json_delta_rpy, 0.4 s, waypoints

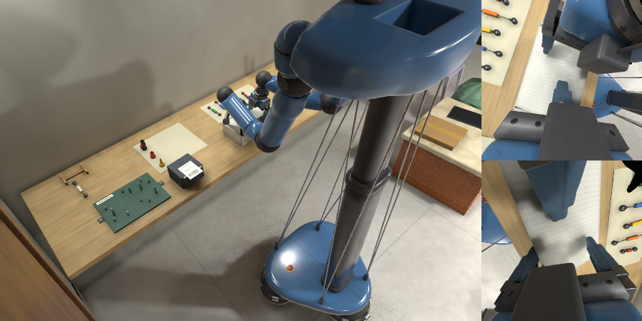R 536 -41 978, 20 0 -98, 98 -1 20, 94. L 539 37 998, 6 -53 -84, -99 -10 0, 0. Base. Camera -516 913 2049, 56 -44 -70, -65 -76 -4

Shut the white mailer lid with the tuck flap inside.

{"right": {"position": {"x": -13.2, "y": 0.9, "z": 11.6}, "rotation": {"roll": 0.0, "pitch": 0.1, "yaw": -0.1}}, "left": {"position": {"x": -0.3, "y": 0.0, "z": -2.7}, "rotation": {"roll": 0.1, "pitch": 0.1, "yaw": 0.0}}, "base": {"forward": 0.1, "left": 0.0, "turn_left": 0.0}}
